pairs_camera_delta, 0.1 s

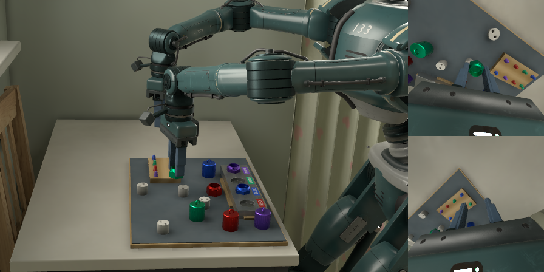R -109 -42 1611, -4 94 34, 32 -31 90, 40. L -64 73 1420, -5 94 34, -40 -33 85, 31. Base. Camera 622, 5 -94 -33

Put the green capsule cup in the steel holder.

R: position x=+0 y=+0 z=+0 | L: position x=+47 y=-4 z=+14 rotation rx=+0.0 ry=-3.9 rz=-1.9 grip=-10 | base forward=+0 left=+0 turn_left=+0.0
